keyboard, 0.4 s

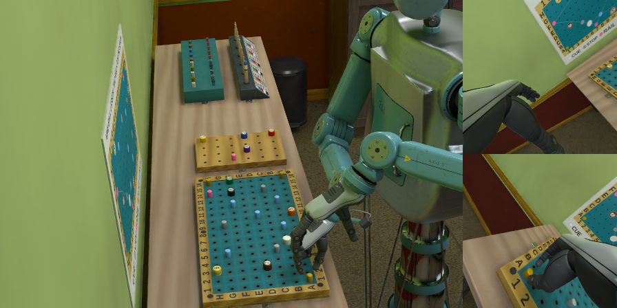R 115 1128 1351, -6 100 -3, -91 -6 -41, 12, tips 15 27 124, 15 65 125, 7 44 66. L 126 861 1104, 0 100 0, 97 0 25, 96, tips 15 12 123, 21 -106 124, 4 -106 125. Base. Camera 1189, -3 51 86, 100 6 0

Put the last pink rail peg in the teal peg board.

R> a19 r12 w60 z2 middle -1 0 6
